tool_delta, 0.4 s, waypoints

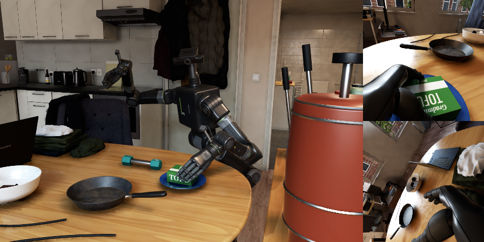R -373 114 1676, 37 20 -91, -88 38 -28, 96, tips 15 -12 123, 21 106 124, 4 106 125, -13 107 122, -28 104 102. L 16 474 1192, -64 75 16, 37 12 92, 91, tips 16 8 124, 21 -99 126, 3 -97 127, -13 -96 122, -29 -102 103. Camera 1306, 0 21 98, 100 -1 0

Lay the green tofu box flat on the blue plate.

R500500500 L500500500500500500503t500503500i500500500m500495500r500496500l501502501
